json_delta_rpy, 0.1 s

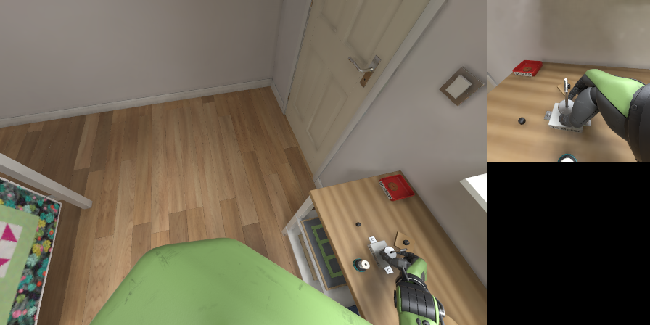R 426 -353 64, 44 32 -84, 58 -81 0, 23, tips 15 21 124, 15 72 125, 6 44 67, -10 42 59. Base. Camera 108 34 789, 44 26 -86, 51 -86 0

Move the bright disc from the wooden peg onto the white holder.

{"arm": {"position": {"x": 0.1, "y": 0.0, "z": -3.1}, "grip": 0.07}}
